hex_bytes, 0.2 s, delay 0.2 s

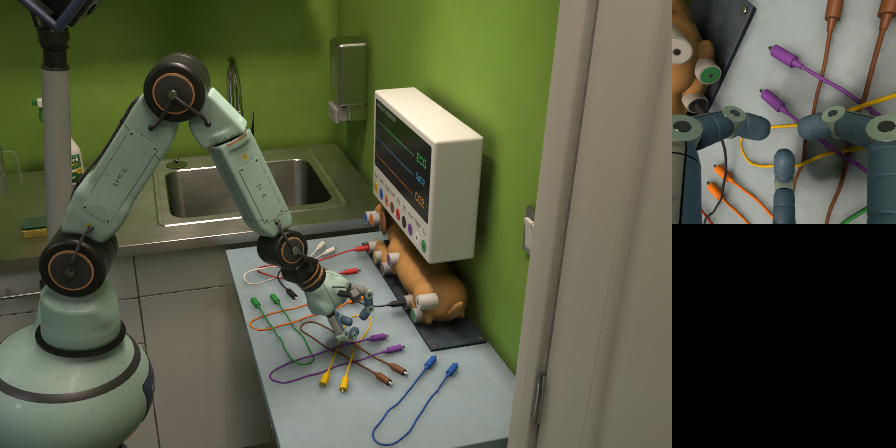R 39 834 1283, 57 80 18, -76 60 -26, 26, tips 0 -21 132, 18 10 133, -18 11 132. Camera 887, 0 43 90, 100 1 0

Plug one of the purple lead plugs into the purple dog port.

7E77E89077FC7DE7D3D11800800800800800800800800800
